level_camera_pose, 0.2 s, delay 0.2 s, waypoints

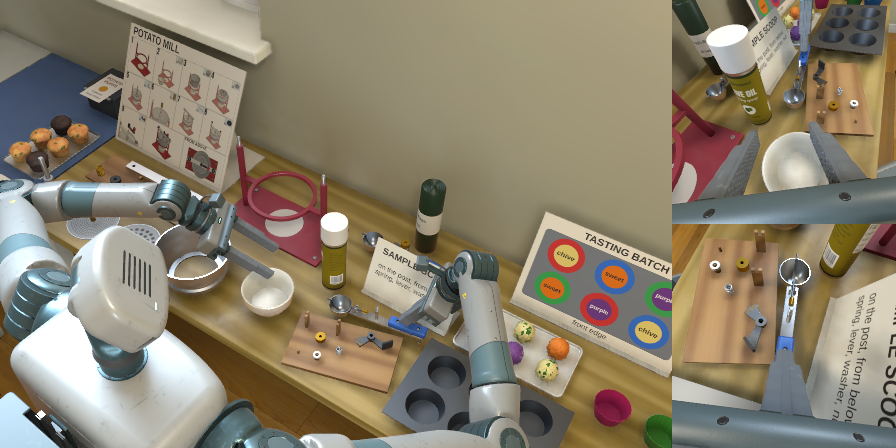R 167 1249 907, -43 88 19, 40 0 92, 0. L -140 1175 1015, 76 64 -7, -9 0 -100, 68. Base. Camera 1317, 1 72 69, 100 -1 0
R542812477457588519540500592000 L465794504576564493491500400068 B500500500

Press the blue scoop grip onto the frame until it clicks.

R542817477456588519540500591000
